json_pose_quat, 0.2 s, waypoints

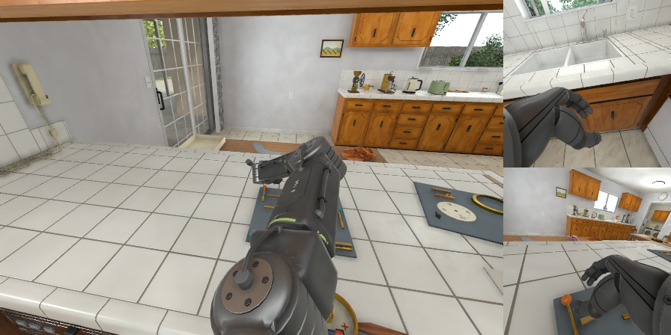R 139 -872 82, 29 -47 -83, -69 -70 16, 35, tips 13 16 104, 20 63 106, 6 63 106, -8 34 55, -18 32 50. L 602 181 115, 6 -48 -88, -95 -30 10, 32, tips 13 -17 105, 20 -61 105, 5 -62 105, -8 -34 55, -18 -33 50. Base. Head -80 29. Camera 69 -92 574, 16 -86 -48, -98 -18 0
{"right": {"position": [0.139, -0.872, 0.082], "rotation": [0.177, 0.893, -0.343, 0.230], "gripper": 0.035, "thumb": [0.013, 0.016, 0.104], "index": [0.020, 0.063, 0.106], "middle": [0.006, 0.063, 0.106], "ring": [-0.008, 0.034, 0.055], "little": [-0.018, 0.032, 0.050]}, "left": {"position": [0.602, 0.181, 0.115], "rotation": [0.185, 0.787, -0.564, 0.167], "gripper": 0.032, "thumb": [0.013, -0.017, 0.105], "index": [0.020, -0.061, 0.105], "middle": [0.005, -0.062, 0.105], "ring": [-0.008, -0.034, 0.055], "little": [-0.018, -0.033, 0.050]}, "base": [0.000, 0.000, 0.000], "head": [-1.388, 0.500]}

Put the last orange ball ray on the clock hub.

{"right": {"position": [0.142, -0.876, 0.069], "rotation": [0.198, 0.873, -0.384, 0.226], "thumb": [0.013, 0.015, 0.105], "ring": [-0.008, 0.034, 0.056]}, "left": {"position": [0.601, 0.181, 0.115], "rotation": [0.185, 0.787, -0.564, 0.168], "thumb": [0.012, -0.016, 0.105]}, "base": [0.000, 0.000, 0.001]}
